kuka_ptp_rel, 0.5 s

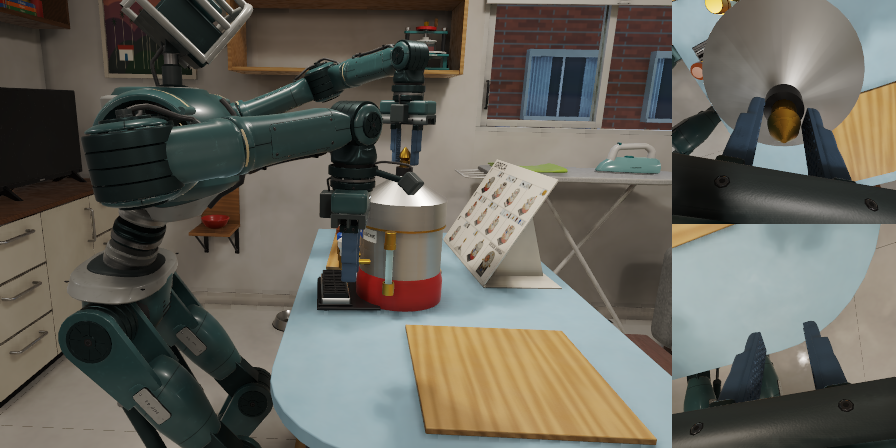R joints 99 77 -90 119 -84 96 -129, 371 -342 191, 0 -1 -100, -15 -99 1, 34. L joints 114 11 -96 69 113 -97 -70, 505 26 312, 0 0 -100, 79 -62 1, 34. Torso joints 336. Base. Camera 325 -1038 428, 3 97 -24, 100 -3 2

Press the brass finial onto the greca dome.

R: PTP_REL {A1 -0.05, A2 -0.21, A3 -0.05, A4 -0.03, A5 -0.06, A6 -0.02, A7 0.17}
L: PTP_REL {A1 5.78, A2 2.72, A3 2.36, A4 -5.23, A5 2.49, A6 -8.38, A7 -5.62}
L: GRIP(73.9)
